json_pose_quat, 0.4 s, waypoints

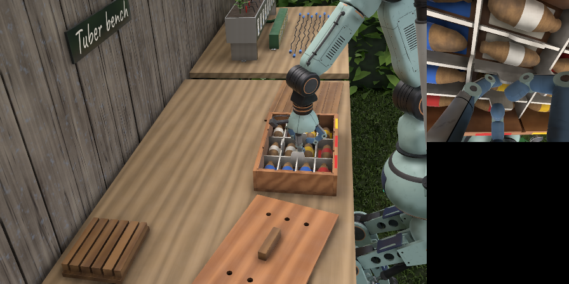R 280 177 52, 3 -13 -99, -8 -99 13, 9, tips 0 0 146, 17 9 109, -16 9 108. Base. Camera -30 1434 846, 38 -77 -50, -91 -40 -9
{"arm": {"position": [0.280, 0.177, 0.052], "rotation": [0.065, 0.997, -0.041, 0.017], "gripper": 0.009, "thumb": [0.000, 0.000, 0.146], "index": [0.017, 0.009, 0.109], "middle": [-0.016, 0.009, 0.108]}, "base": [0.000, 0.000, 0.000]}

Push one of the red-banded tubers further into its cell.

{"arm": {"position": [0.279, 0.176, 0.056], "gripper": 0.010, "thumb": [0.000, 0.000, 0.147], "index": [0.017, 0.009, 0.108], "middle": [-0.017, 0.009, 0.108]}}
